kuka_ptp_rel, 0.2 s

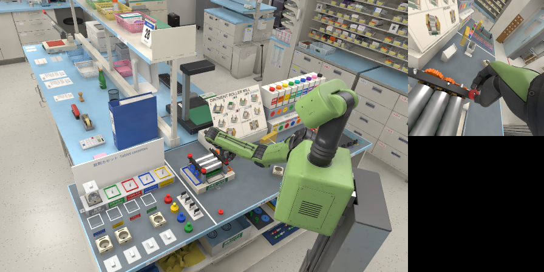R joints 24 35 63 -111 117, 412 -528 147, 0 2 -100, -75 -66 -1, 10, tips 6 38 121, 24 60 125, 7 65 126, -10 41 62. Torso joints 909. Base. Camera 185 725 1209, 23 -78 -58, -95 -31 5

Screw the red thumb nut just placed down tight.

PTP_REL {A1 2.24, A2 -0.13, A3 -2.70, A4 -1.88, A5 4.61}
GRIP(0.1)
SET_thumb({thumb_x -0.2, thumb_y 2.0, thumb_z -0.8})
SET_index({index_x 0.0, index_y -1.7, index_z -0.8})
